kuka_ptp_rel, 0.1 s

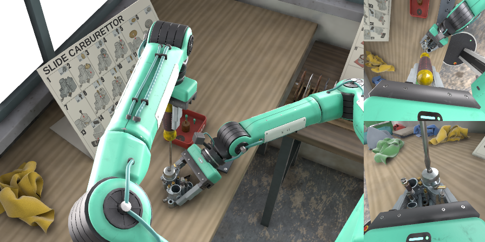R joints 57 51 -73 117 -104 29 -10, 558 -61 20, 34 81 -47, 92 -39 0, 75. L joints 121 2 -99 72 120 -99 -14, 573 -68 284, -2 11 -99, -99 -15 0, 31. Torso joints 503. Base. Camera 139 433 1053, 40 -51 -76, -79 -61 -1

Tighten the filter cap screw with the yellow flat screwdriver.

R: GRIP(65.2)
L: PTP_REL {A1 0.41, A2 -0.13, A3 -0.92, A4 -0.54, A5 1.73, A6 0.38, A7 10.69}
L: GRIP(0.0)
